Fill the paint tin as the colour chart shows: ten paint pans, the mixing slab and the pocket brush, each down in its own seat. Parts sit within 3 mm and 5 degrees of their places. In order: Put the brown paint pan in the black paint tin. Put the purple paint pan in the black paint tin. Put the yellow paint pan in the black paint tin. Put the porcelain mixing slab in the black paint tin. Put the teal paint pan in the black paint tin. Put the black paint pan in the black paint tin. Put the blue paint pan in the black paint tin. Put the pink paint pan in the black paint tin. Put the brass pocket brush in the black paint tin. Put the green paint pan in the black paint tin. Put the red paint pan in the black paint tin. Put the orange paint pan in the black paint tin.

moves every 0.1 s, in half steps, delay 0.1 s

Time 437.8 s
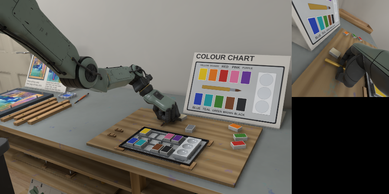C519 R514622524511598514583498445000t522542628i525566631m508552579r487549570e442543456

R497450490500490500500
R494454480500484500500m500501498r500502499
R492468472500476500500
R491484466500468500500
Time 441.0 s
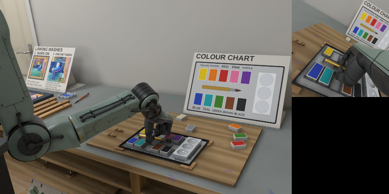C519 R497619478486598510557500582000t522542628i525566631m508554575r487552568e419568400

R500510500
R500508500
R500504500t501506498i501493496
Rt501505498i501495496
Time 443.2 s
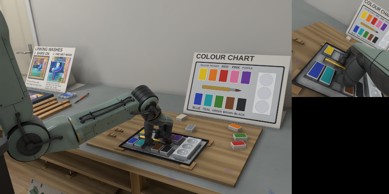C519 R497621478486598510557500582007t522536628i524573630m508552588r487548578e419568400

R500492500t500500502i499505502m500500503r500500503
R500478500m500499504
R500462500t500497502i499506502m500500503
R500454500m500501502
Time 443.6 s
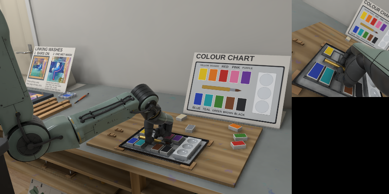C519 R497618478486598510557500582004t522539629i524574631m508551588r487548579e419568400

R500468500
hold
Ri500499500
R500500500
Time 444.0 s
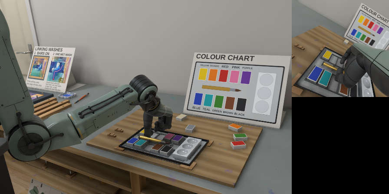C519 R497612478486598510557500582007t522538629i524575631m508552590r487549579e419568400

hold
Rt500497505i499504505
Rt500487514i496520517
Rt501464520i495538518
Rt498460514i498538510
Rt498467504i501527500
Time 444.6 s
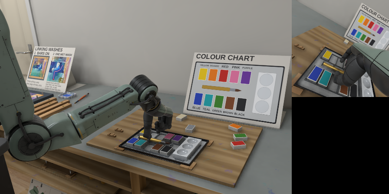C519 R497612478486598510557500582035t523521645i519598649m508553590r487549579e419568400

Rt497484498i501512498
Rt498493498
Rt499497499
R503498501500502500500t500502501i500498501
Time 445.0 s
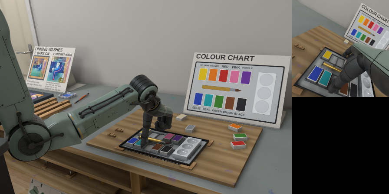C519 R497612478486598510557500582081t520488648i520625648m508553590r487549579e419568400

R518484500499508498500t500506501i500495501
R538472498498514496500t500509501i500492501
R560474498497522495500t500511501i500491501
R576482498494528494500t500508500i500491500
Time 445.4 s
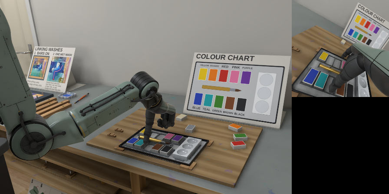C519 R503608477488599510563500577072t520494649i520617650m508553590r487549579e423568402

R588490499494532494500t500506500i500490500
R592496499494534494500i500490500
R594500498492534493500t500502498i500495500
R594498498492534493500t500506499i500496500
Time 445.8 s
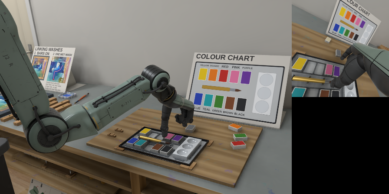C519 R523607477494599508580500560057t520502649i520604650m508553590r487549579e434565409

R594498498492534493500t500504500
R594500498492534493500t500505500
R594500498492534493500t500504500i500496500m500500499
R594498498490534494500t500501500i499500500m499500500
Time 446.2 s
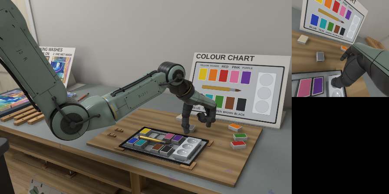C519 R544607476499600503593500538050t520509649i520602650m508553590r487549579e447560416

R595498499490534494500t500501500i500501500
R593500500490534494500i500502500
R583504499491532496500m501500500
R574508499491528496500
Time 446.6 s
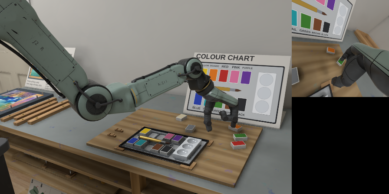C519 R565607475501600496599500513048t520510649i520602650m507553590r487549579e463550426

R561514499494522497500
R546520501496516497500
R527518499496510497500
hold
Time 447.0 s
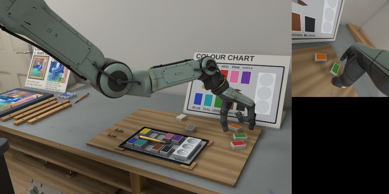C519 R577610475501600492600499498048t520510649i520602650m508553590r487549579e473539433

hold
hold
hold
hold
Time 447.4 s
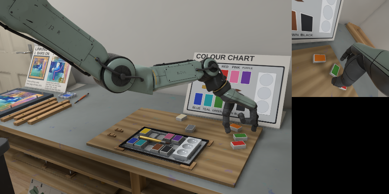C519 R577611475502600491600498497048t520510649i520602650m508553590r487549579e473539433

R500514500t500503500i500498500
R497526499t500507500i500494500
R497526499t500509500i500491500
R500520500t500511500i500490500
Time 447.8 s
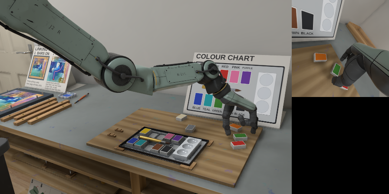C519 R577614475501600491600498497041t520515649i520598650m508553590r487549579e474539433

R500510500t500511500i500490500
Rt499510500i500489500
Rt499509500i500493500
Rt500498500i500499500
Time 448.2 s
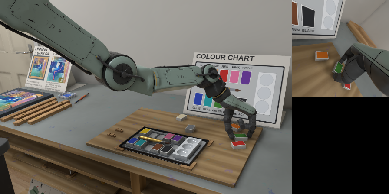C519 R577616475502600491600498497025t520526649i520587650m508553590r487549579e474538433

Rt501501499i501495499m500500499r500500499
Rt501505498i501491498m500500496r500500497
R500498500t501510498i501490498r500500496
R500488500i501492498m500500496
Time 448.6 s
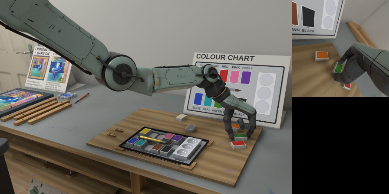C519 R577616475502600491600498497024t519525648i520585650m508553588r487549578e474538433

R498476501t501511499i501491499m500500496r500500497
R488466499500496500500m500500496r500500497
R476462497500492500500m500500496r500500497
R457470496500486500500t501509498m500500496r500501497
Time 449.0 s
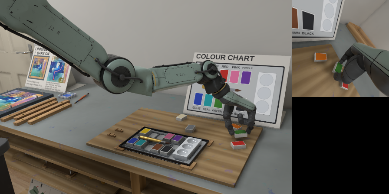C519 R576612475502600491600498498023t520527649i520585650m509553583r487549574e472541432

R443480494500480500500
R429488495498476501500m500500497r500501497
R419494493499472503500
R411500491499468503500i501490498m500501498r500501497
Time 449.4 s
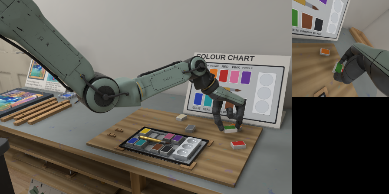C519 R564606474504600492599497512023t520527648i520585650m509553578r487550570e460552425

R402502491501464502500
R396502492501464502500
R392502489498462501500
R392502489498462501500
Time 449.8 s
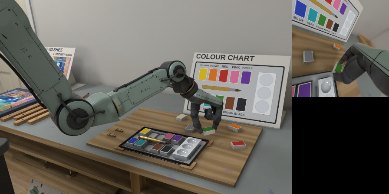C519 R543606472506600493593497537024t520526648i520585650m509554576r487551568e442562415

R393502491501462502500
R393502491501462502500
R392502489499462503500
R395504490499462503500
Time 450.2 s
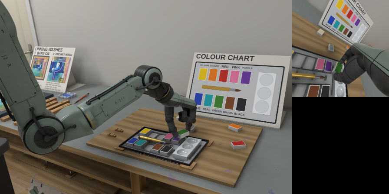C519 R517606470509599495576497565024t520526648i520585650m509554576r487551567e420568402

R400508492499464503500
R412512492499470503500
R434518495500476504500
R454520495502482504500
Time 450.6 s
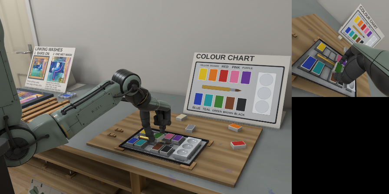C519 R498607468509599496560498580024t520526648i520585650m509554576r487551567e410569395

R478514498501492502500
hold
R498502501
hold
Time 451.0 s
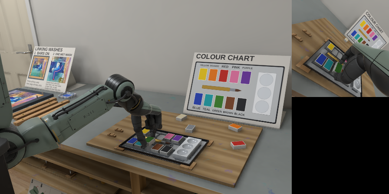C519 R492610468509600497553498585024t520526648i520585650m509554576r487551567e406568392

R500502500
R500514500
R500524500
R500522500
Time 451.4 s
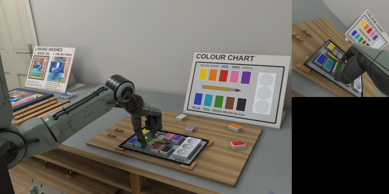C519 R492612468508600497553498585024t520526648i520585650m509554576r487551567e406568392

R500514500
R500510500
R500506500
R500504500
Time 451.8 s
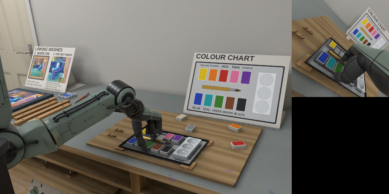C519 R492615468508600497553498585024t520526648i520585650m509554576r487551567e406568392

hold
hold
Rt500507499i501493499r500501500
Rt500502500i500498500r500501500
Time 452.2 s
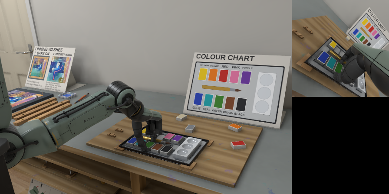C519 R492616468509600497553498585024t520526648i520584650m509554576r487551567e406568392

R499502498501500502500t500499500i500501500r500499500
R498502496r500499500
R498502496501500502500t500499500i500501500
R499500498501500502500
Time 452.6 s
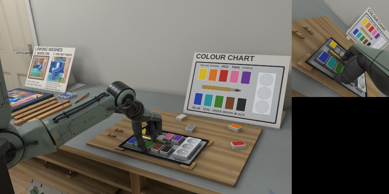C519 R492616467508600498553498585026t520525648i519586650m509554576r487550567e406568392

R499492498500500500500t500495500i500503500
R500480500498500496500t500494500
R510468502497504495500i500503500
R524462503498508496500t500499500m500499504r500499503
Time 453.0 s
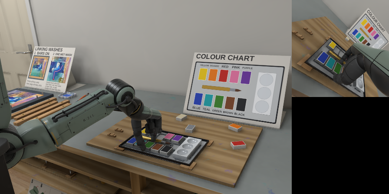C519 R492613467509600497554498584031t520521648i519589650m509554576r487550567e406568391

R548468501496514497500t500502500m500499508r500499506
R567478498493522495500m500498509r500499506
R584488496492530493500m499500507r500499507
R593496496491532491500m499500505r500499506
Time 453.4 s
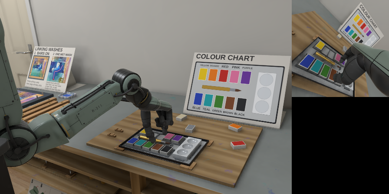C519 R507607467511599491567499574030t520522648i519590650m508552586r487549575e415569398

R597500496491534491500
R597500496491534491500r500500502
R599498495489534492500m500501501r500500501
R599500495489534492500
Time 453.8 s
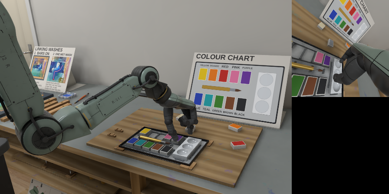C519 R528607465512597481584500555030t520522648i520591650m508552589r487548579e429566408

R598500497487534493500
R598500497487532493500
R596500497488532495500
R591500497488530495500
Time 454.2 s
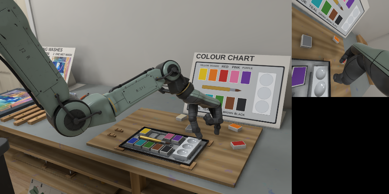C519 R550607463509595469595501532030t520522648i520591650m508553589r487548579e447560419

R582502497491528496500
R571506496492524498500
R563510496492520498500
R554518499494516497500
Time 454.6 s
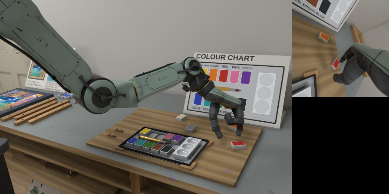C519 R564608462504593462599502515030t520522648i520591650m508553589r487548579e459551427

R538522500496512497500
R518514500
R503504501499502498500
hold
